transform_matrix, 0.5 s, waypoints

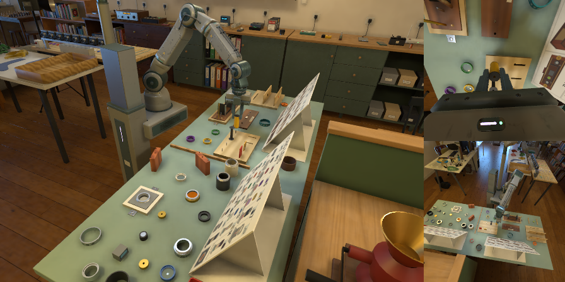R 105 -495 104, 0 0 -100, 35 -94 0, 24. Base. Camera -871 -1046 680, 68 49 -54, 59 -81 2
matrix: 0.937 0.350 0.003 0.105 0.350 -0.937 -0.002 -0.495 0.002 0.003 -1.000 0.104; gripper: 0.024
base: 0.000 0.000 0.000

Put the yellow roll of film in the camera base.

matrix: 0.912 0.411 0.005 0.254 0.411 -0.912 0.000 -0.378 0.005 0.002 -1.000 0.162; gripper: 0.000
